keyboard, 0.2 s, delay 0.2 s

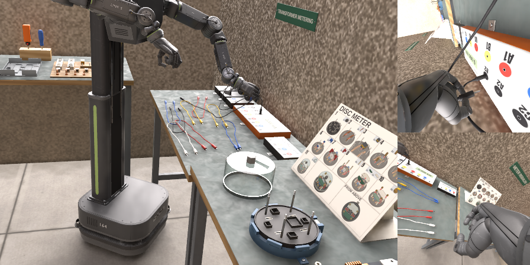R -82 374 1426, 0 100 0, 98 0 -19, 12, tips 14 22 91, 14 56 91, 5 37 63, -8 34 56, -18 33 50. L 369 623 1914, 83 51 24, -32 6 95, 1, tips 15 -29 90, 16 -47 91, 5 -38 53, -9 -36 47, -18 -35 43. Base. Camera 731, 3 40 91, 100 -8 0

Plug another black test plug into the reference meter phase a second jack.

L> d1 f3 w3 x1
